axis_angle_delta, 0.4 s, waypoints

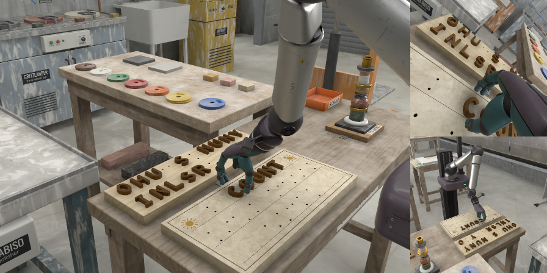R 527 59 60, 0 0 -100, 99 11 0, 55, tips 15 10 125, 24 80 126, 7 81 126, -10 42 58, -22 41 53. Base. Camera -52 713 601, 66 -62 -43, -68 -73 1

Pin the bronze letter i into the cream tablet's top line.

position: 7.8 12.8 0.8; rotation: -0.10 0.44 -0.89 0.5; gripper: 5.6; thumb: 0.0 0.1 0.0; index: 0.0 0.2 0.0; middle: 0.0 0.1 0.0; ring: 0.0 -0.2 0.7; little: 0.0 -0.2 0.6
base: 0.0 0.0 0.0
